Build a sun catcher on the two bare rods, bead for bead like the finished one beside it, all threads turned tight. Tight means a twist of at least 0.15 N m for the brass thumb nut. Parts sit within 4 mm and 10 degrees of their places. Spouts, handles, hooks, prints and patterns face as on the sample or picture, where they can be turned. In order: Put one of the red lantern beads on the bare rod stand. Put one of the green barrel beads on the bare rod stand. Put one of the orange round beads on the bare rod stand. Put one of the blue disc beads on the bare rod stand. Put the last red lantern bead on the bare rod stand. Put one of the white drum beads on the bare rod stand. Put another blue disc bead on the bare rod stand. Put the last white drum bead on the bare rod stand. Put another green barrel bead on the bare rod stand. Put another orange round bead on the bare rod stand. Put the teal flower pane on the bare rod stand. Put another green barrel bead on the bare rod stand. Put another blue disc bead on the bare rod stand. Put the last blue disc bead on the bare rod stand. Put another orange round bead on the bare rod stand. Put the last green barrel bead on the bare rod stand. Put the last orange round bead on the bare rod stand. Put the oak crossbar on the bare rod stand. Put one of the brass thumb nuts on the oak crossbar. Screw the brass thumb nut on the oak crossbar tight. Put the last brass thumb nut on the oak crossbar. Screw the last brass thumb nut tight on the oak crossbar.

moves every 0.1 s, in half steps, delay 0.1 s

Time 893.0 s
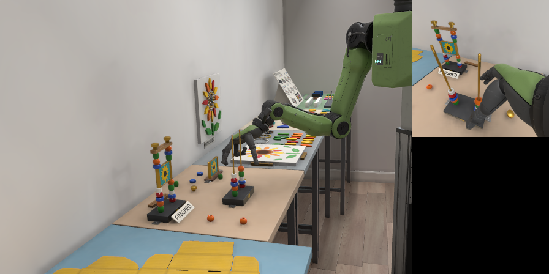C513 R523606620485586452406502534096t515488623i523606624m506604625r490540566e619588661

hold
hold
hold
R501494522508502498500t500511501i500491501m500492500
R499488547513502495500t500516501i500486501m500487500
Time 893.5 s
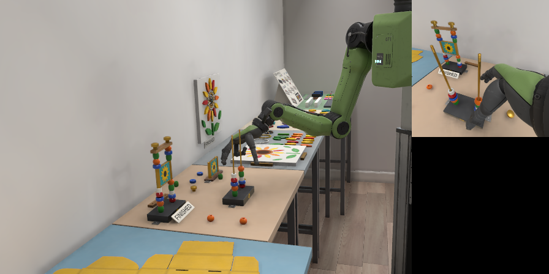C513 R523606621485587453406503534096t515491624i523603625m506605625r490540566e618588662

R481488573522504494500t500514500i500487500m500487500
R464492587527504494500t500512500i500489500m500487500
R453496595528506493500t500514500i500488500m500488500
R449498597527506491500t500514500i500488500m500488500
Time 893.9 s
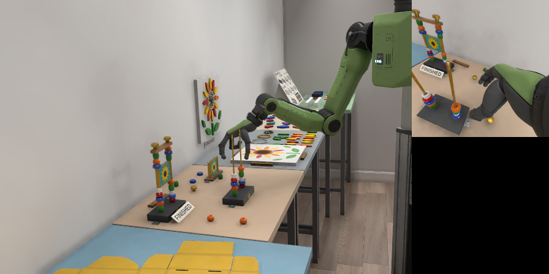C513 R517605638488594469407501537062t515509624i523585626m506587625r490540566e610585671

R449498597527506491500t500512500i500488500m500488500
R449498597526504490500t500509500i500488500m500488500
R450498599525504491500t500507500i500495500m500489500
R451502596522504490500t500502500i500495500m500496500
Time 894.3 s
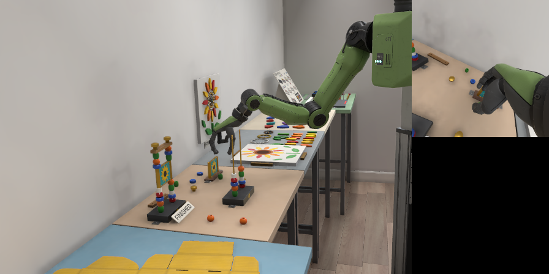C513 R505605661495599489409500541032t515523624i523571625m506570625r490540566e600578678

R457512586520502491500t500502500m500497500
R467522571517500493500
R482530545510498497500t501506499i500497499m500496499r500500498
R493530520504498500500t500501500i500499500m501500500r500499500
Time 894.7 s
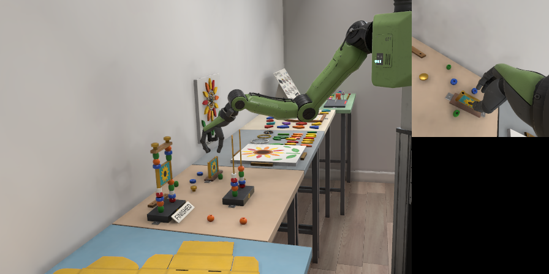C513 R499609673499600498409500541028t515525624i523568625m506568625r490540566e594573681

R500520504t501504499i500497499m500498499r500500499
R501508502t500498501i500501501m500501501r500500501
R500502500500500500500
hold
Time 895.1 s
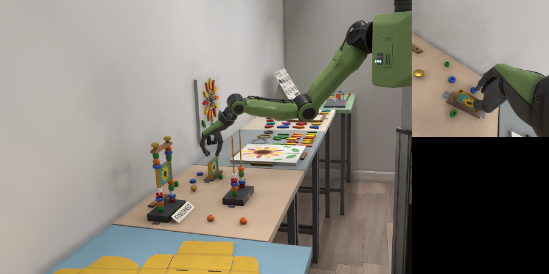C513 R499612674499600498408500540028t515525625i523568626m506569625r490540566e594573682

R502502499
R502514499500498500500
R502530499500496500500
R500540500500494500500
R499536498
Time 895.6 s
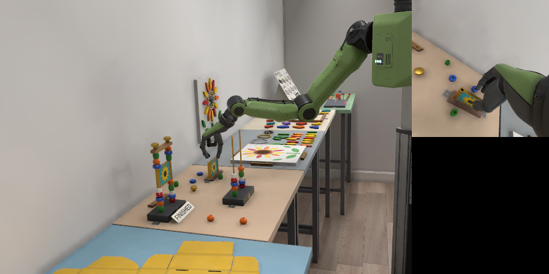C513 R499617674499600499407500538029t515525625i523568626m506569626r490540566e595574681

R499522498500496500500
hold
hold
hold
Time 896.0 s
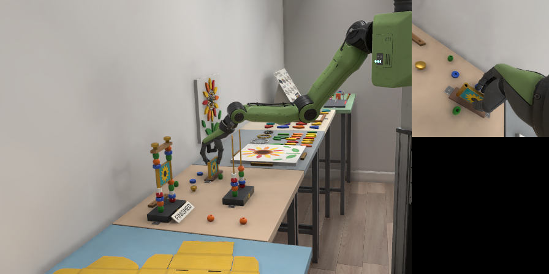C513 R499620673499600499407500536029t515525625i523568626m506569626r490540566e595574681

Rt500507500i500493500m500495500
hold
Rt500506500i500492500m500494500
Rt500506499i500492499m500494499
Rt500505500i500493500m500494500
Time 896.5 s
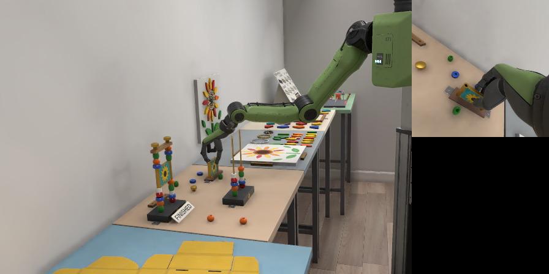C513 R499620673499600499407500536013t515533625i523559626m506562625r490540566e595574681

Rt500505500i500493500m500495500
Rt500504500i500494499m500495500
Rt500505500i500496499m500495500
Rt500501500i500498499m500495500
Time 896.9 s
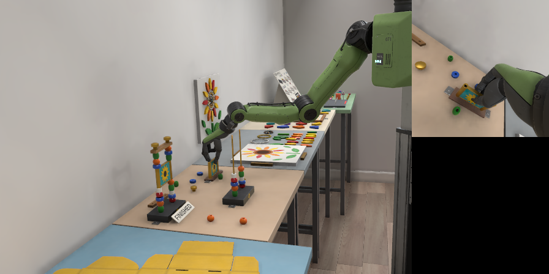C513 R499620673499600499407500536004t515536625i524554626m506556625r490540566e595574681

Rt500503499i499497499m500499500
Rt501510497i498493498m500497498r500500499
Rt502518493i498491496m500494496r500500497
Rt502522491i497488495m499491495
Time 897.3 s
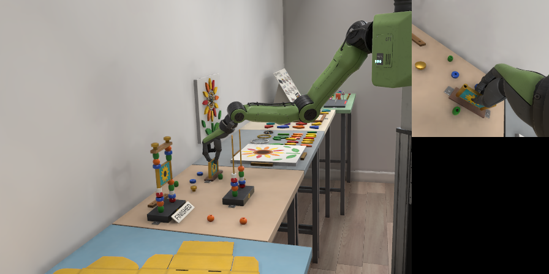C513 R499619673499600499407500536002t515537625i524553626m506554625r490540565e595574681

R502492499500502500500r500500497
R502476499500504500500r500500497
R500458500500504500500t502520492
R500448500500504500500r500500497
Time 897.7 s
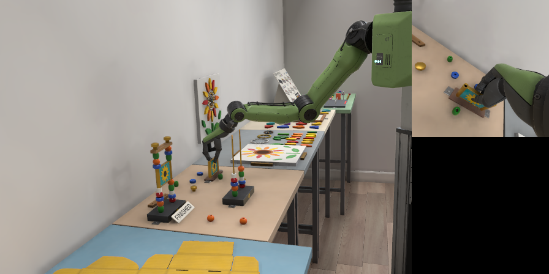C513 R499617674499600499407500538000t515538624i524553626m506554625r490540561e595574681

R503430498500506500500
R510410497500510500500r500501497
R523396496500510500500
R540394494501510497500
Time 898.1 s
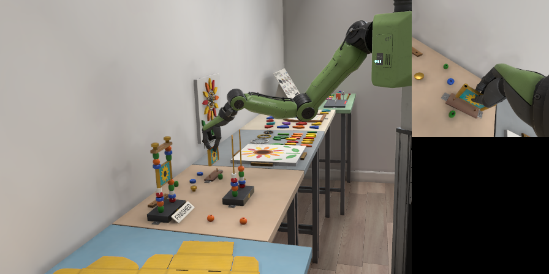C513 R501599673499600499410500544000t515538624i524553626m506554625r490541558e593572683

R548400491501510497500r500501499
R545412491500508500500
R537432493500506500500
R527452494500504500500r500501499
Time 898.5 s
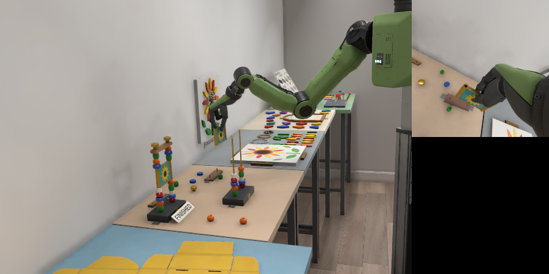C513 R510582672499600499412499548000t515538624i524553626m506554625r490542557e592570685

R514472497499504498500
R506488499
R502496499
hold
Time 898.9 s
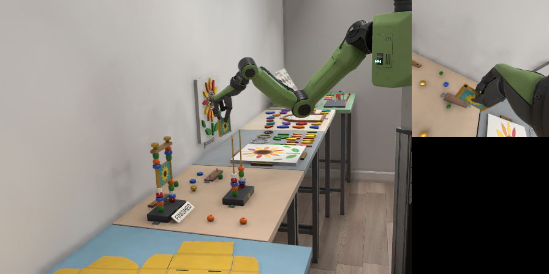C513 R512577671500600499414500550000t515538624i524553626m506554625r490543556e591569685

hold
B500500497
B500500488
B500500473
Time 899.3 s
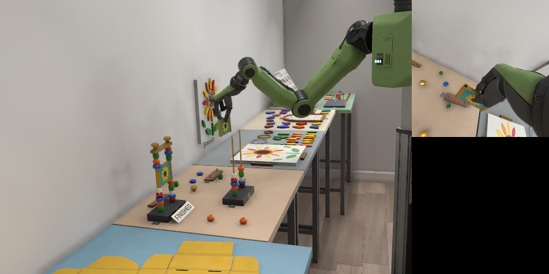C513 R513577673500600499414500551000t515538624i524553626m506554625r490543556e591569686

R501498502 B500500458
R502498503 B500500446
R502498503 B500500436
B500500428
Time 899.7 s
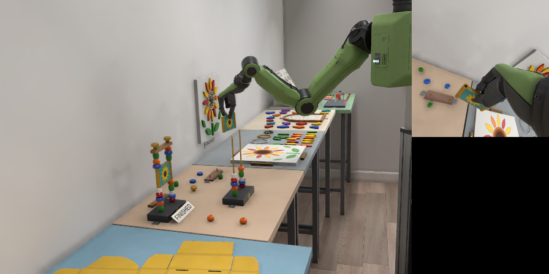C513 R521577696499600499422500563000t515538624i524553626m506554625r490543556e600569698

R503498501 B500500423
R503498501500500500500 B500500421
B500500422
B500500425
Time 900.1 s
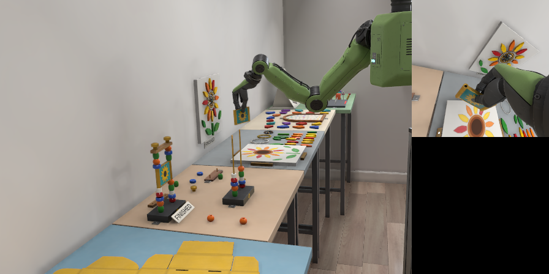C513 R542577733499600499440500580000t515538624i524553626m506554625r490543556e617569713

B500500432
B500500440
R499498498 B500500451
B500500464
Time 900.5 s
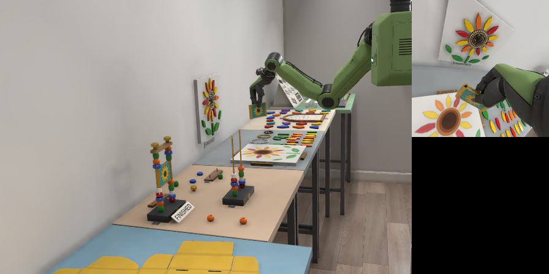C513 R559577752499600499453500588000t515538624i524553626m506554625r490543556e633569722

R499498498 B500500479
R498498497 B498500492
B489500499
B474500501
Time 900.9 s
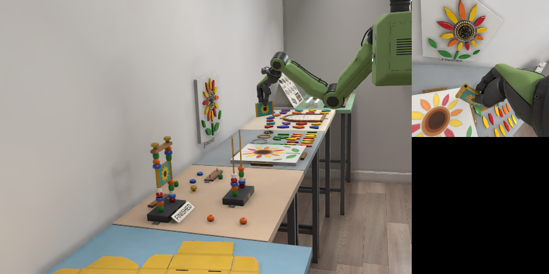C513 R564578756499600499456500590000t515538624i524553626m506554625r490543556e638569723

R505496497 B458500501
B447500501
B442500500
B443500500
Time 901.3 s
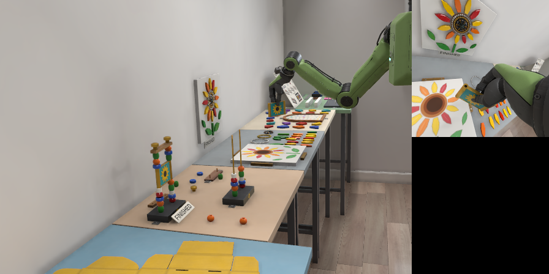C513 R584577750499600499456500590000t515538624i524553626m506554625r490543556e657569718

B451500500
B464500501
B480500500
R494502501
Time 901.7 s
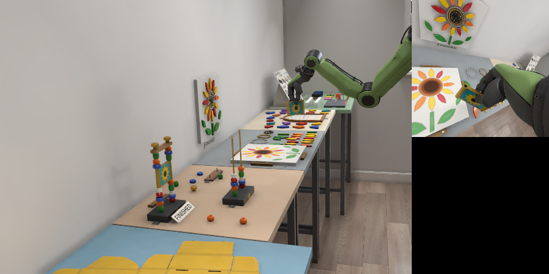C513 R600577746499600499456500590000t515538624i524553626m506554625r490543556e672569714

hold
hold
hold
hold
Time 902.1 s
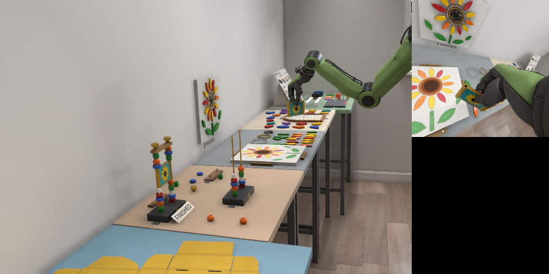C513 R599578747499600499456500590000t515538624i524553626m506554625r490543556e672569714

hold
hold
hold
B500500503
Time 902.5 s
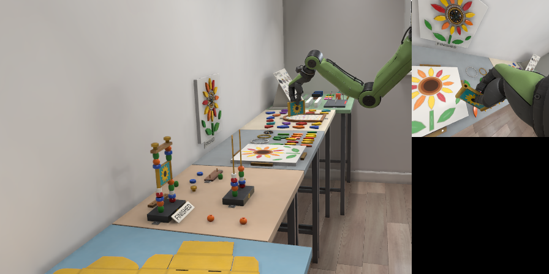C513 R599578747499600499456500590000t515538624i524553626m506554625r490543556e672569714

Rt502519493i497488495 B500500509
B500500519
B500500530
B500500540
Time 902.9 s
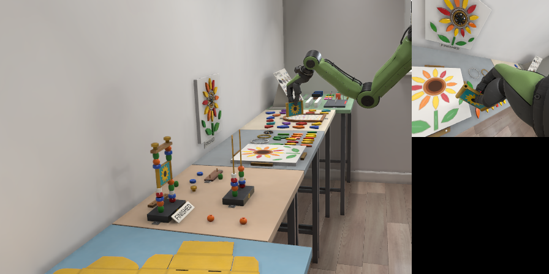C513 R592578740499600499451500587000t515538624i523553626m506554625r490543556e668569712

R498498497 B500500549
R498498497500500500500 B500500556
B500500563
B500500570
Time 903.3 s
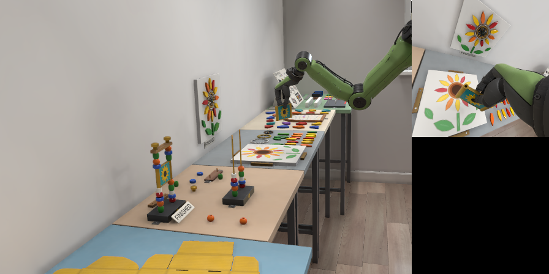C513 R576578721499600499439501579000t515538624i523553626m506554625r490543556e654569704

B500500576
B500500580
R501498497 B500500583
B500500585
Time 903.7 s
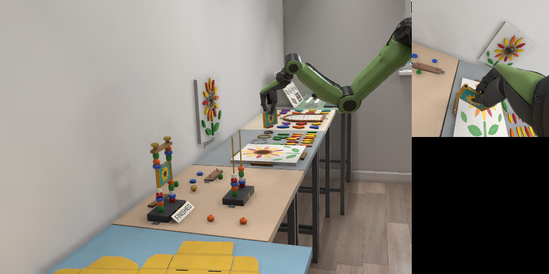C513 R555578684500600499421501561000t515538624i523553626m506554625r490543556e637569689

R501498497 B500500587
B500500586
B500500585
B500500582
